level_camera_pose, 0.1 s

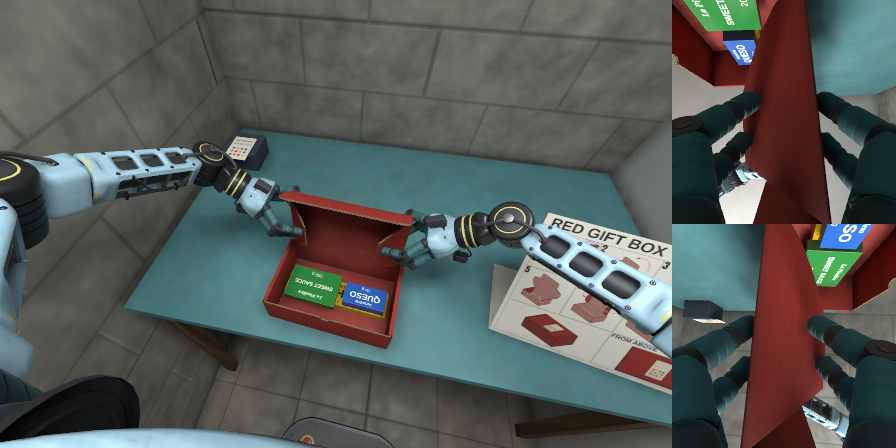R 122 518 356, -78 57 25, -27 5 -96, 34, tips 19 -26 131, 19 25 131, -19 34 131, -19 -31 131. L -83 517 412, 80 57 -19, 27 -5 96, 39, tips 19 30 131, 19 -25 131, -19 -34 131, -19 34 131. Base. Head 13 52. Camera 1512, 0 79 61, 100 0 0
R531630339422557525473505404034t500500500i500500500m500500500r500500500 L479629353580557481527495596039t500500500i500500500m500500500r500500500 B500500500 E500500

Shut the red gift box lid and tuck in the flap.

R530629340421556526472505404031t500499500i500495500 L480629354581556480528495596035t500501500i500505500m500501500
